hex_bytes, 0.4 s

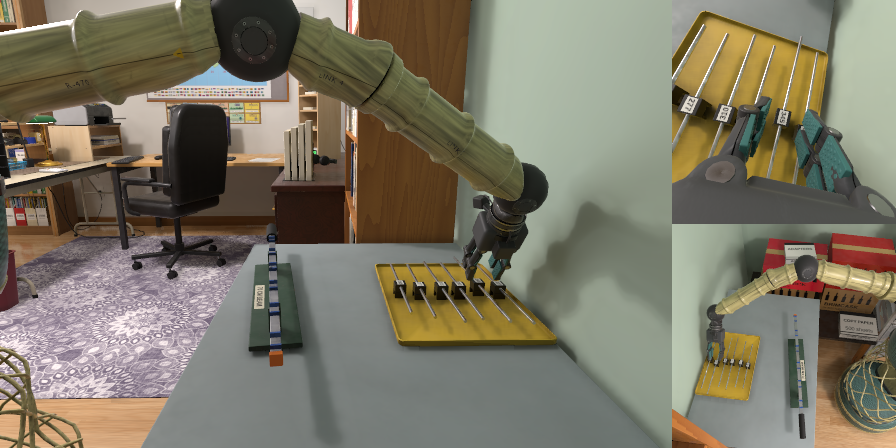R 306 307 835, 0 81 59, 100 -1 1, 44. Camera 383, 0 25 97, 100 0 0

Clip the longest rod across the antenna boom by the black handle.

81D7F48E38197E77E9C2A
